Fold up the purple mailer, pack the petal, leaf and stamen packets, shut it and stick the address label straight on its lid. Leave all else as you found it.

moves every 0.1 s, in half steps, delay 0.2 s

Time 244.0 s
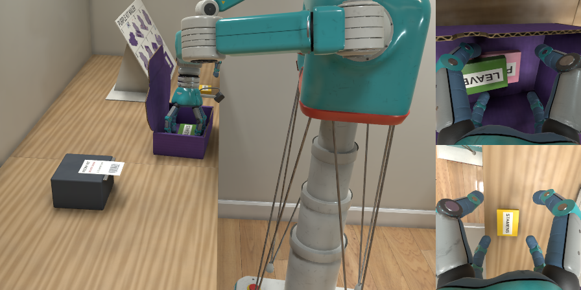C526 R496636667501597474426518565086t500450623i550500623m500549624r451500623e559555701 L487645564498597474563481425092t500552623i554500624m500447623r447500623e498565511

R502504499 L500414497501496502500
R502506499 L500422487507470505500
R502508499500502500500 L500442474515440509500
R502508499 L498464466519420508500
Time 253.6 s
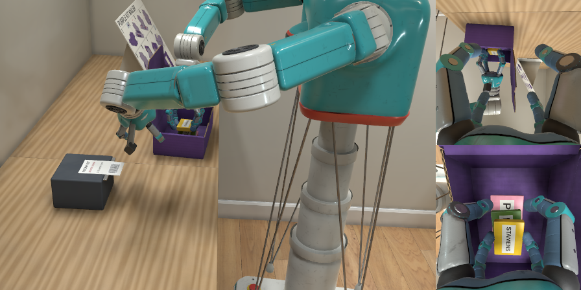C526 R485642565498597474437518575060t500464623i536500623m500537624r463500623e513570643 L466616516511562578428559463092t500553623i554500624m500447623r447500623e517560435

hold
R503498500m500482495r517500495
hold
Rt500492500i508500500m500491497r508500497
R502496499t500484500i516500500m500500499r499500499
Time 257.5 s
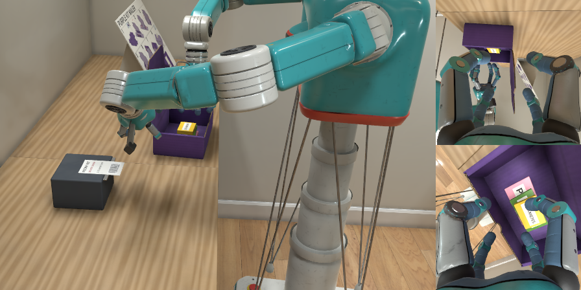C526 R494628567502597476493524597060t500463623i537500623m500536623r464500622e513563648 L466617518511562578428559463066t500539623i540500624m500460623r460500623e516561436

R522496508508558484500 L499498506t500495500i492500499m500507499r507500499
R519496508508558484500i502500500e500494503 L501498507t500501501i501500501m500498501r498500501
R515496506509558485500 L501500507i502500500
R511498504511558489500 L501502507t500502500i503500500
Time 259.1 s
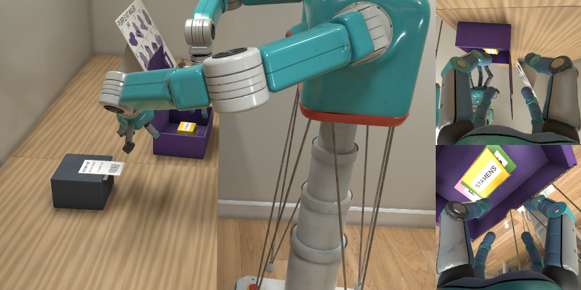C526 R499630570512599497598487484061t500463623i538500623m500538623r463500623e511563640 L464619523512562578428559464062t500538623i538500623m500462624r462500623e513563440

R488502501510558490500 L501498504
R490502500510554490500 L501498504
R496500501508532494500
R500498500503510498500
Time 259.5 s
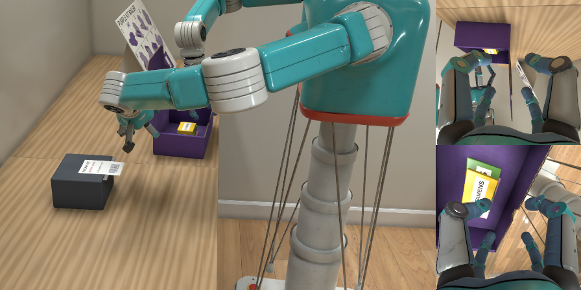C526 R496631571520598497581482444061t500463623i538500623m500538623r463500623e511564638 L464619524512562578428559464062t500538623i538500623m500462624r462500623e512563441

hold
R500498500498500501500
hold
L502498499
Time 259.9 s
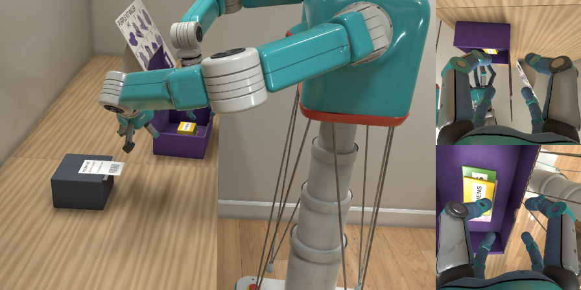C526 R496631571521598498578482440061t500463623i538500623m500538623r463500623e511565638 L464619524512562578428559464062t500538623i538500623m500462624r462500623e512563441

R503496500
hold
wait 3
R496500501506526495500 L501498502
R490502500511548489500 L502500503
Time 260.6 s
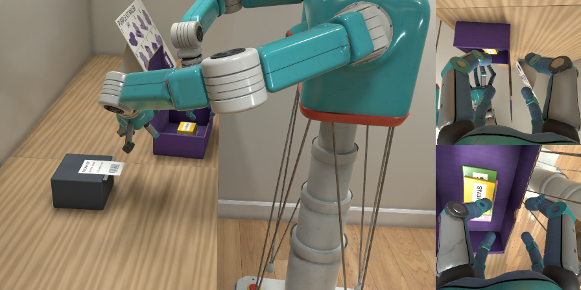C526 R496631571521598497578482440061t500463623i538500623m500538623r463500623e511564638 L464619524512562578428559464062t500538623i538500623m500462624r462500623e512563441

R493500501508536491500
R499498498
hold
hold
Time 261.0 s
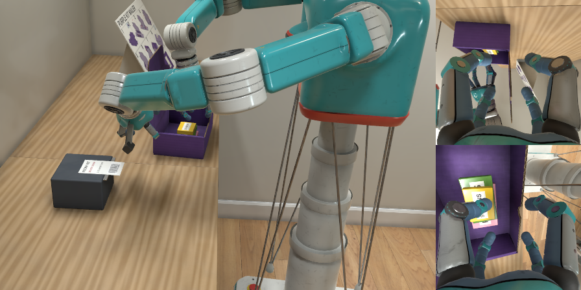C526 R494632571526597497560481422061t500463623i538500623m500538623r463500623e511565636 L464620524512562578428559464062t500538623i538500623m500462624r462500623e512563441

R503512500 L503498510
R503526500 L506500523
R503528500 L506502531
R500522500 L506502531
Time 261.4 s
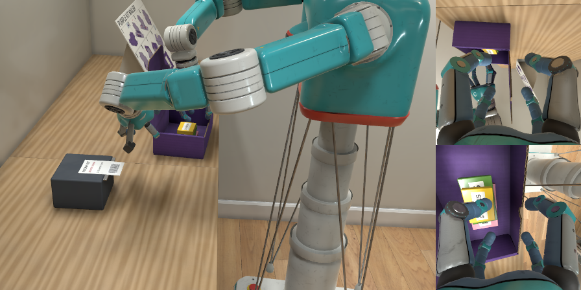C526 R495635571526597497560481422061t500463623i538500623m500538623r463500623e511567636 L465620527512562578428559464062t500538623i538500623m500462624r462500623e511564442

R502520499 L505500529
R503520500 L507500525
R503520500 L504500515
R503520500
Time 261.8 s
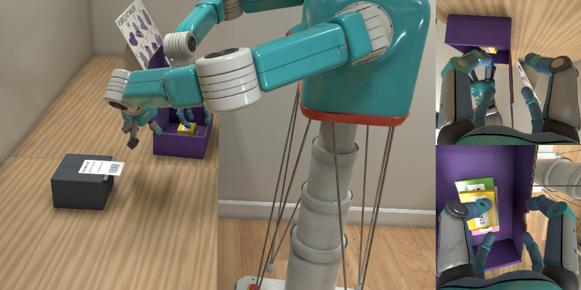C526 R494638571526596496560481423061t500463623i538500622m500538622r463500623e512569635 L466621533512562578428559464062t500538623i538500623m500462624r462500623e509564445

hold
hold
Ri498500502m500501502
hold
hold
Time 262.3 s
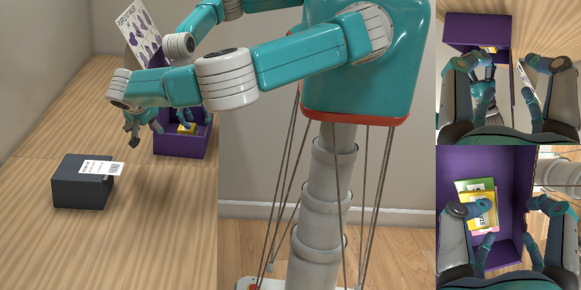C526 R494638570527596496560480423061t500463623i539500622m500537622r463500623e512569635 L466621534512562578428559464062t500538623i538500623m500462624r462500623e509565445

Rm500501502 L497498500
hold
Ri498500502m500502503
hold
Ri497500502
L512500499
L533506497
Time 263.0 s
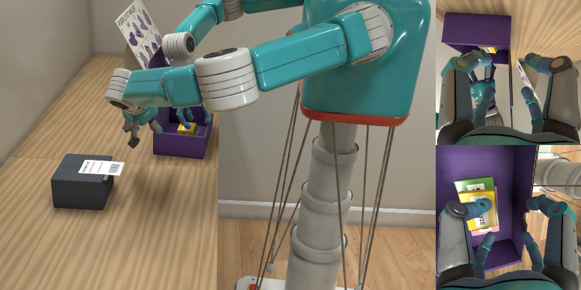C526 R494638570527596496560480423061t500463623i539500623m500537623r463500623e512569635 L465621534512562578428559464062t500538623i538500623m500462624r462500623e509565445

L549510497496500501500
Ri497500501m500503502 L554514501488500501500
L551514513484500502500
L547516527481502502500
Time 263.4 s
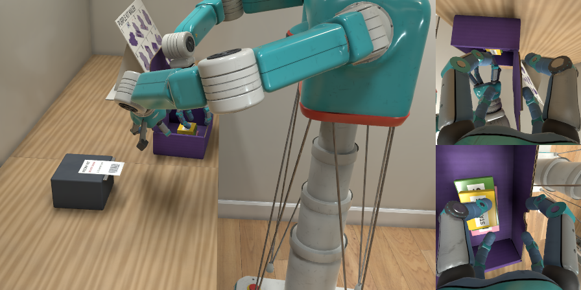C526 R494638570528596496560480423061t500463623i539500624m500537623r463500623e512569635 L473623533511564576428558462062t500538623i538500623m500462624r461500624e512562442

L536514543483504501500r503500499
Ri496500500 L523510555r504500499
Rm500504501 L506506559r503500500
L489504554
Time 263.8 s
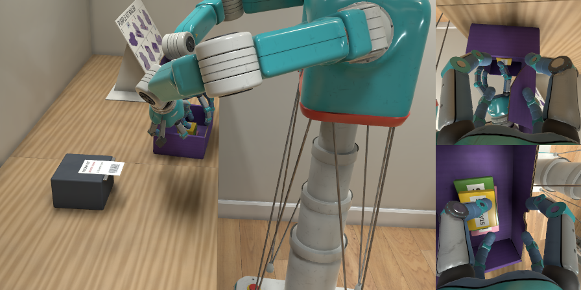C526 R494638570528596496560480423061t500463623i539500624m500537623r463500623e512569635 L481627539511573568427552456062t500538623i538500623m500462624r461500623e507557447

L491498530
L506492488500500500500
L517488454496500501500r497500501
Rm500504502 L522484437484502502500r496500501
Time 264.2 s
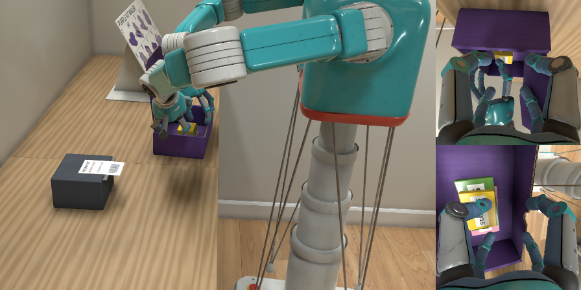C526 R494638570528596496560480423061t500463623i539500623m500537623r463500623e512569635 L481627547511573568427552456062t500538623i538500623m500462624r466500623e505557451

L530482444470502503500
R504520502 L541482458461502502500r498500500
Ri495500501 L534486476468502502500
L517492489484502502500
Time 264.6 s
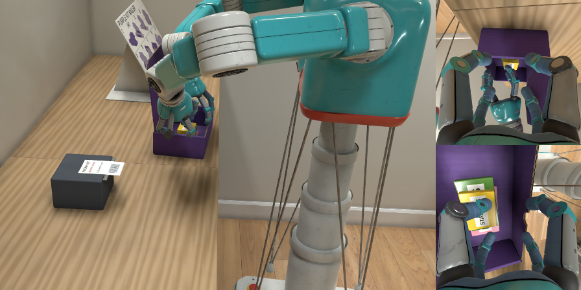C526 R494638570528596496560480423061t500463623i539500623m500537623r463500623e512569635 L487625534510583555426543449062t500538623i538500623m500462624r462500624e507544447

Rm500505502
Lr501500500
hold
hold
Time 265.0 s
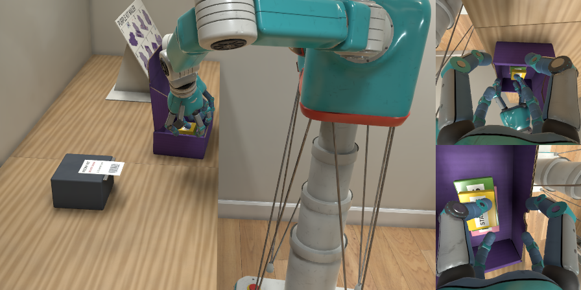C526 R494638570528596496560480423061t500463623i539500623m500537623r463500623e512569635 L491624532509588546425537445062t500538623i538500623m500462624r462500623e507540449

R504508502
R504494502501498504500
R503482500501496504500
R503472500i501500499m500501500 L501498502
R504458512498500507500i503500499m500497499 L506498511494500502500
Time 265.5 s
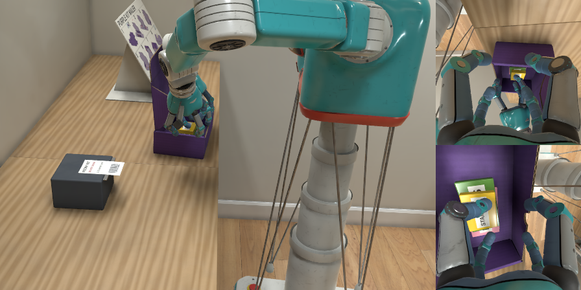C526 R495637571527596497561481423065t500463623i535500624m500541624r463500623e511568635 L490624532510588546425537445062t500538623i538500623m500462624r462500623e507540449

R505452529494500512500 L510500525488498507500
R509464564487502525500m500497499 L515502542480498510500
R514478593481504538500 L520502551474498513500e466458596
R514484611476504537500i501500500 L521504560473498511500e466464613
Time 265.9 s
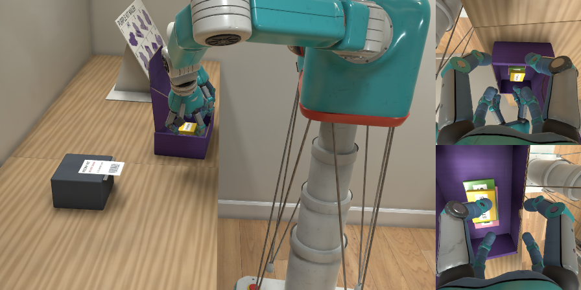C526 R495629575519598494563483424063t500463623i537500623m500539624r463500623e513562648 L491624535506591541424531443062t500538623i538500623m500462624r462500623e503536457

R511484614474502528500 L518506565472498507500
R498486614473502511500 L512510567475500497500
R486488612472500497500 L509510567477502487500
R472490611469500489500 L506512566480502480500
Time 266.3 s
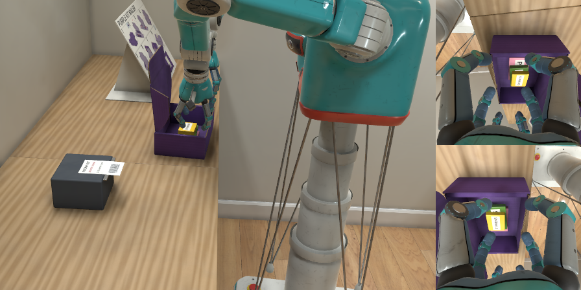C526 R496625598495597476564485425062t500463623i538500623m500538623r463500623e529559679 L495626548500598521423514437062t500538623i538500623m500462624r462500623e497531481

R462488601463500488500 L505514565481502479500
R435486566449500494500 L504514560483502478500
R410484528436502502500 L504510553487502480500
R411486506440504504500 L504508540490500485500
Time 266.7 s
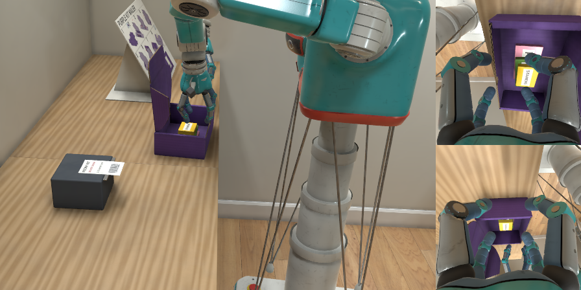C526 R489623621501588452562462431062t500463623i538500623m500538623r463500623e543562692 L496629562515599505424515436062t500538623i538500623m500462624r462500623e495540500

R432490500454502506500 L503506530491500489500
R465492497475502504500 L504502515
R490496497491502502500
R500496497498500501500
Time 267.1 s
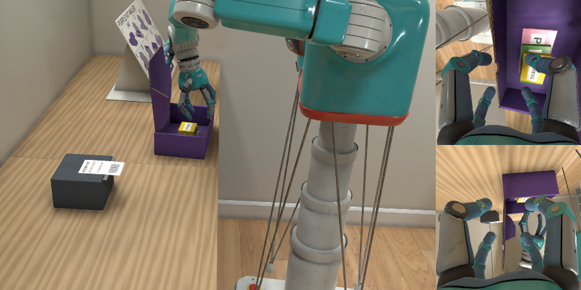C526 R472620623497563422563440450062t500463623i538500623m500538623r463500623e540574687 L497631570526597497426518436062t500538623i538500623m500462624r462500623e496546509

hold
hold
R504498492 L502510503500502500500
R505500481 L505524506500504500500
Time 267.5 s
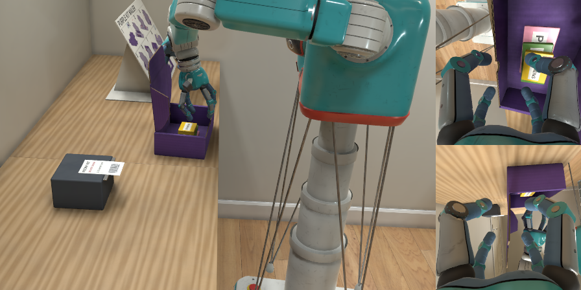C526 R471620622497561421563440451062t500463623i538500623m500538623r463500623e540574687 L497631570526597498426518436062t500538623i538500623m500462624r462500623e496546508

R505502473500502500500 L504528505
R505502473 L501524502
R505502473500502500500 L502522499
R506502478 L502520499
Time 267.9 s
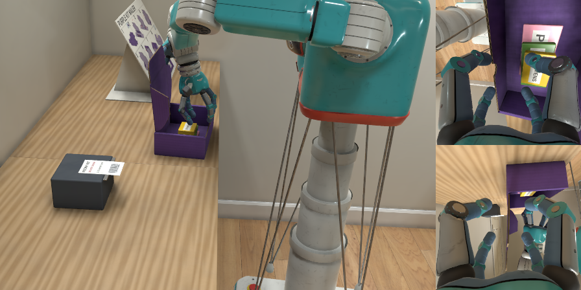C526 R471621618496561421562439450062t500463623i538500623m500538623r463500623e540575686 L497636571526597497425518437062t500538623i538500623m500462624r462500623e496551510

R503502488 L502522499
Li500500501
hold
Li500500502
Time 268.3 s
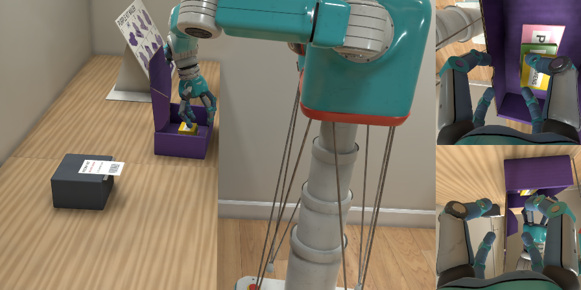C526 R472621614496561421562440450062t500463623i538500623m500538623r463500623e539575686 L497637571527596498425519437062t500538623i538500622m500462622r462500623e496552511

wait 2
R498498501
R497498502 Li499500503
Lm500500502
hold
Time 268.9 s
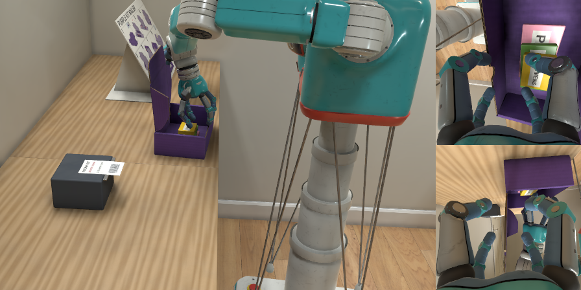C526 R472621614496561421562440450062t500463623i538500623m500538623r463500623e539575686 L497637571527596497425520437062t500538623i538500622m500462622r462500623e496552511

hold
R520502497501500502500 Lm500499502
R542508495 L503522498501500504500
R554514491508500501500
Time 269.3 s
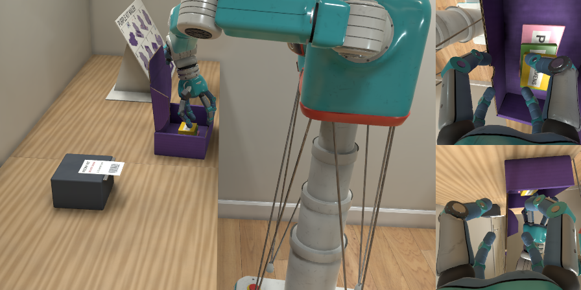C526 R473622614496561421562440450062t500463623i538500623m500538623r463500623e540575687 L497637571528596497425520437062t500538623i538500623m500462623r462500623e496552511

R552516485514500499500
R543516471519498498500 L503522498
R533516458520498497500
R518512448513498497500
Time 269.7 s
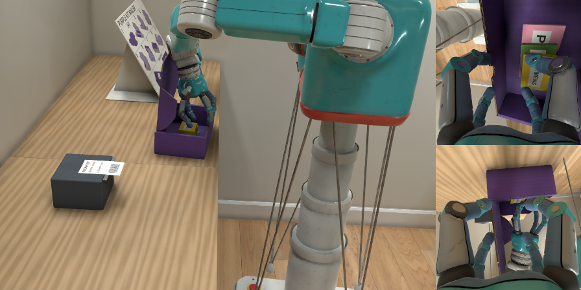C526 R484625611495568427562445444062t500463623i538500623m500538623r460500623e544572690 L497637571528596497425520437062t500538623i538500623m500463623r462500623e496552511

R503510442506498498500r503500500
R487506444
R478500456 Lm500498501
R495496491498498501500
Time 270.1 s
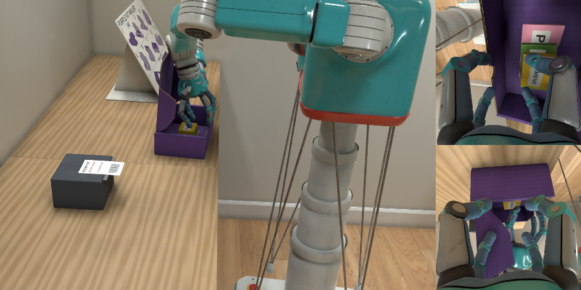C526 R485628600496573432561448441062t500463623i538500623m500538623r465500623e537571685 L497637571527596497424520437062t500538623i538500623m500463623r462500623e496552511

R517494525r496500501
R516496543507500499500
R502502542516498498500r496500500
R483518521523492500500r497500500
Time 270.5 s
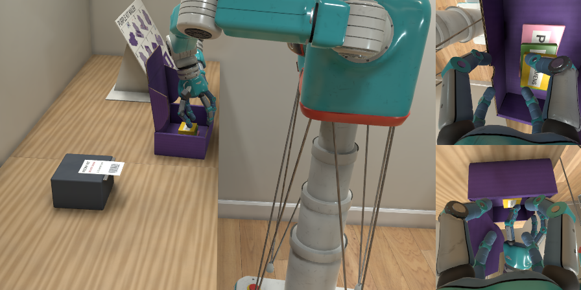C526 R487627603496574433562449440062t500463623i538500623m500538623r464500623e539570687 L497637571527596497424519437062t500538623i538500623m500462623r462500623e496552511

R476534501527488502500
R477540490523484507500r499500500
R483536491516482508500
R492520496508488504500
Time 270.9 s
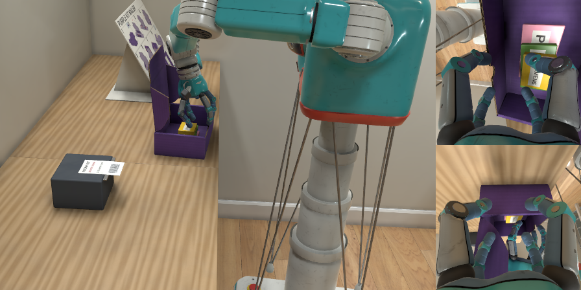C526 R483634605500584446568461438062t500463623i538500623m500538623r462500623e533569682 L497637571527596497425520437062t500538623i538500623m500462623r462500623e496552511

R498506497504496502500 Lm500497501
hold
R500500497r497500501
R499502496
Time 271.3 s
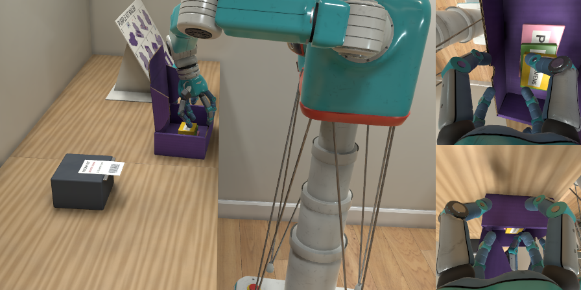C526 R482637605500587450572465440062t500463623i538500623m500538623r464500623e531569680 L497637571527596497425519437062t500538623i538500623m500462623r462500623e496552511

R498510494r496500501
R499518493500498500500 Lm500497502
R501524492r495500500
R502526493
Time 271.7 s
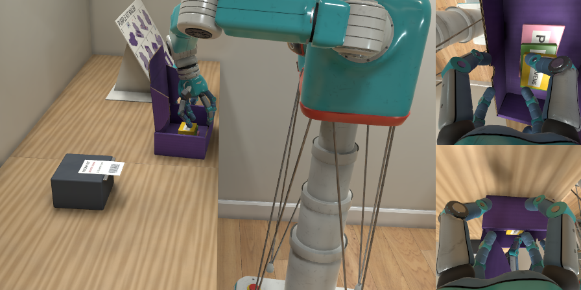C526 R481638605500586450572465440062t500463623i538500623m500538623r464500623e531570680 L497637571527596497425519437062t500538623i538500623m500462623r462500623e496552511

R501526494r494500501 Li500500501
R501526494503498495500
hold
Rr493500502
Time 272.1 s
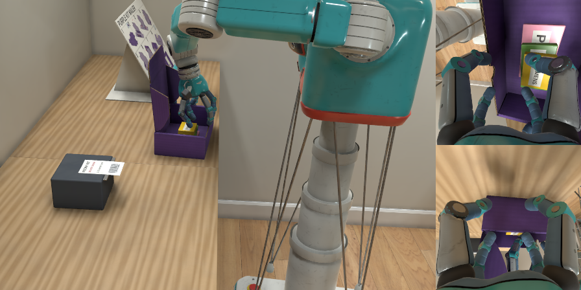C526 R481639605499585448573465441062t500463623i538500623m500539623r464500622e532572680 L497637571527596497424519437062t500538623i538500623m500462623r462500623e496552511

R502522496
R501510494r493500503
R501498494506498495500m500499501r492500503 Lm500496501
R498498491505494496500m500499501
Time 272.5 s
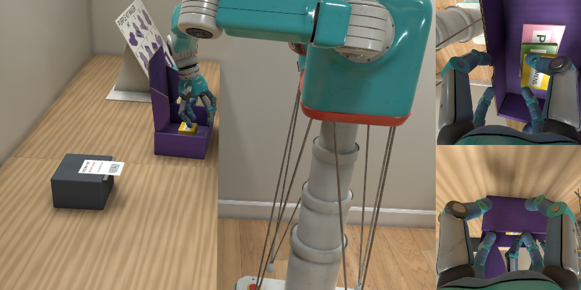C526 R481639605499585448573465441062t500463623i538500623m500538623r463500622e532572680 L497637571527596497424520437062t500538623i538500623m500462623r462500623e496552511

R497504490503490498500
R500514490503492498500
R501522489m500500499r492500501 Li499500502
R501522492 Lm500496502
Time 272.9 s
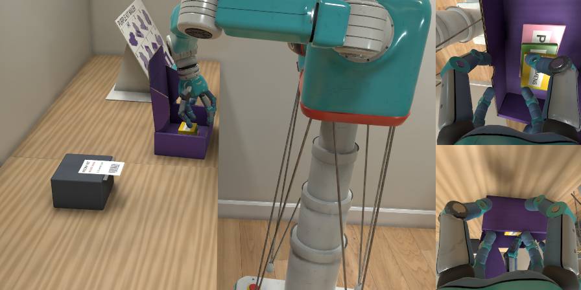C526 R481639605502586449575465444062t500463623i538500623m500538623r463500624e531572678 L497637571527596497424519437062t500538623i538500623m500462623r462500623e496552511

hold
R504520492
Rm500498501r492500500
Rm500498502 L502518496
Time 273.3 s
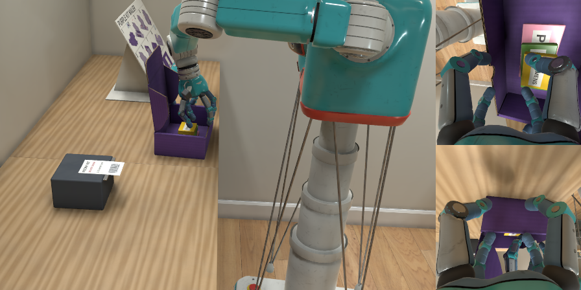C526 R481639605502586448575464444063t500463623i538500623m500539622r463500624e531572678 L497637571527596497425519437062t500538623i538500623m500462623r462500623e496552511

L501496494
L497472487502498506500
Rm500497502 L492448461510498515500i499500500m500499500
Rm500497502r498500500 L491442431518498526500i500500499m500502499
Rr499500500 L491458405526496533500m500503499
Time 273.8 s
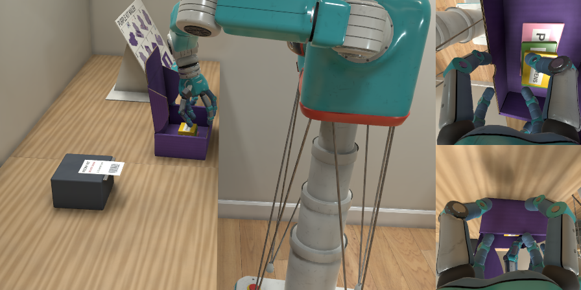C526 R480640604503586448575464445063t500463623i538500623m500539622r458500624e530572678 L497633569524597498425518437065t500538623i538500625m500459625r462500623e495545505

L491474395530496532500
Rm500496502r501500500 L489478392535498518500
L483474394538500503500
Rm500496502r503500499 L473474394540500489500
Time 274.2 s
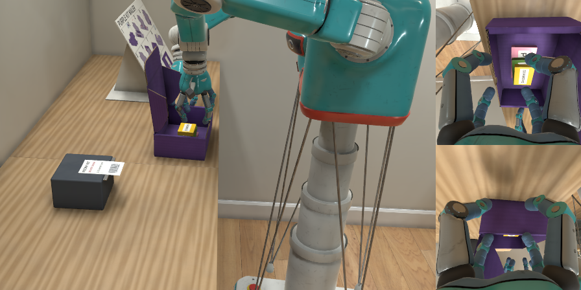C526 R481640604503586448575464445063t500463623i538500623m500539623r457500624e530572678 L494625549502598519423513438063t500538623i538500624m500461624r462500623e498530476

L459474405542504485500
Rr504500499 L431478442544514498500
Rm500496502r505500499 L408484480548526516500
Rm500496502r506500499 L395488506549530527500
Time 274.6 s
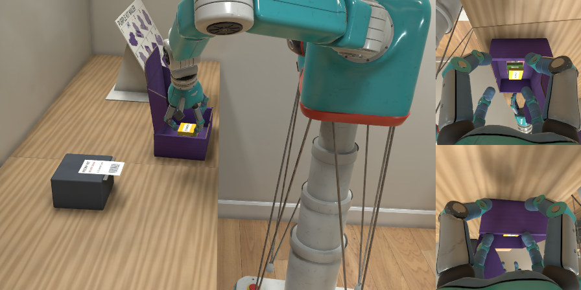C526 R481639604504586448575463445063t500463623i538500623m500539623r458500624e530572678 L487620529508587548423536447063t500538623i538500624m500462624r462500623e510540444

Rr507500499 L402492524545530531500
Rr508500498 L431496552531538524500
Rm500495501 L462498575520546515500
Rr509500498 L487496574513536507500
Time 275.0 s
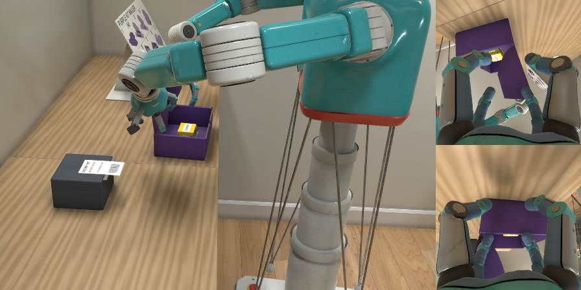C526 R481639604504586448575463445063t500463623i538500623m500539623r458500624e530572678 L466617532508568573408533479063t500538623i538500624m500462624r462500623e508559446

Rr510500498 L505498555511524507500
Rr511500498 L525500529507516522500
Rr512500498 L541502511504512540500
Rr512500498 L547506501501510550500
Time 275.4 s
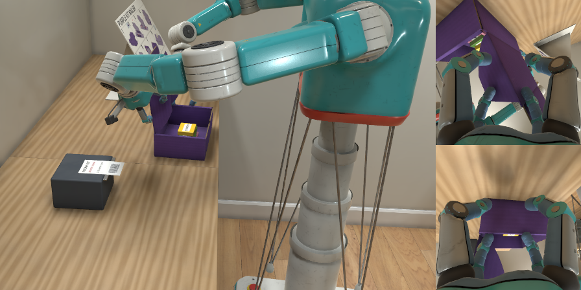C526 R481639604504585448575463445062t500463623i538500623m500538623r458500624e530572678 L464616546521561576404527506062t500538623i538500624m500463623r462500623e503565455

Rr513500498 L544512501496510554500m500500499
Rr513500497 L538518503492510555500
L534520504491510550500
Rr514500496 L524514504493508531500r501500500
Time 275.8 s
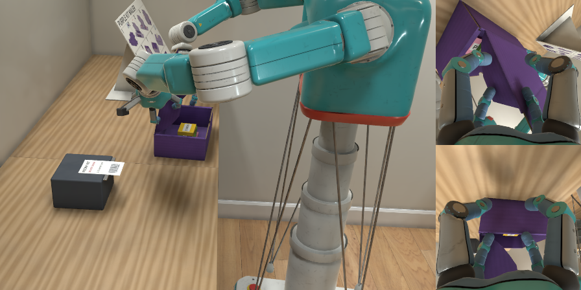C526 R481639604503585448575464445062t500463623i538500623m500538623r459500624e530572678 L473618546502566575401489513063t500538623i538500624m500462623r462500623e507559447

Lm500501500
Rr515500495 L503504500
hold
Rr516500495 L503504500498500501500m500501501e497494505
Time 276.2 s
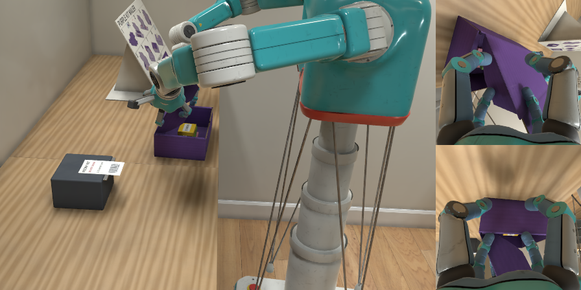C526 R481639604503585448576464445062t500463623i538500623m500538623r459500624e530573678 L476620547493568573406472517063t500538623i538500624m500461623r462500623e507556447

Rm500496500 L509510498496502511500m500502501e495480507
Rr517500494 L513518497494506522500e491470512
Re491496492 L518520496495508527500r501500500e498486507
Rr518500494 L519522498495508527500e509530488
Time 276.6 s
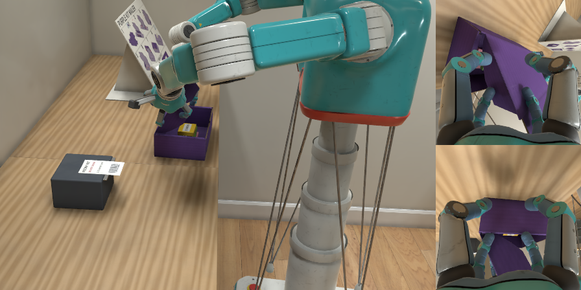C526 R481639604503585448576464446062t500463623i538500623m500538623r459500624e530573678 L477621547489568572408466518063t500538623i538500624m500461623r461500623e506552448

Rm500496501 L517526499496510531500e517562479
Rr519500493 L513524500497510528500r502500500
L503512500497504515500r503500500
Rr520500493 Lm500502499
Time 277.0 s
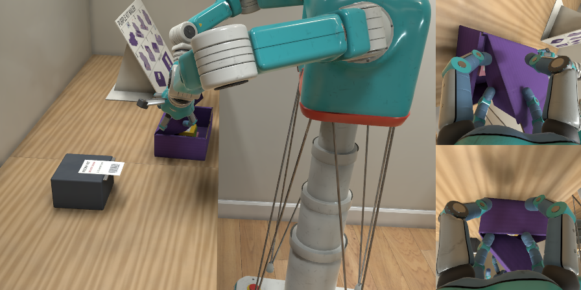C526 R481639604503585448576464446062t500463623i538500623m500538623r459500624e530572678 L481625547480566572419448525063t500538623i538500624m500461624r460500623e509560445

hold
Rr521500492 Lm500503499r504500500
L500508500499502498500
Rm500497502r522500492 L498512501499504493500
